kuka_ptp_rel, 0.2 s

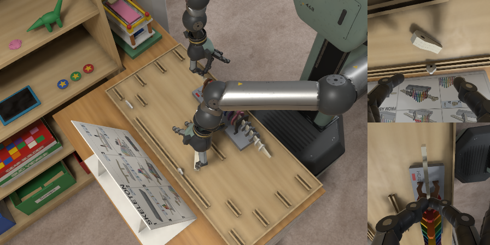R joints 115 47 -115 118 -67 15 -17, 473 -188 149, -1 17 -98, -100 4 2, 0, tips 0 -8 145, 23 95 136, 0 5 147, -23 92 138. L joints 100 7 -108 60 -68 9 42, 698 33 130, 21 -9 -97, 25 97 -3, 73, tips 0 46 145, 23 -103 129, 0 -44 147, -23 -99 132. Torso joints 684. Base. Camera 971 438 1258, -25 -40 -88, -79 61 -5

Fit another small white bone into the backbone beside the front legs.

R: PTP_REL {A1 0.02, A2 0.00, A3 0.01, A4 0.11, A5 0.00, A6 -0.04, A7 0.10}
R: SET_index({index_x 0.0, index_y 1.2, index_z -1.3})
R: SET_ring({ring_x 0.0, ring_y 1.0, ring_z -0.5})
L: PTP_REL {A1 -4.34, A2 -7.29, A3 -2.20, A4 -14.86, A5 1.12, A6 0.20, A7 3.33}
L: GRIP(73.4)
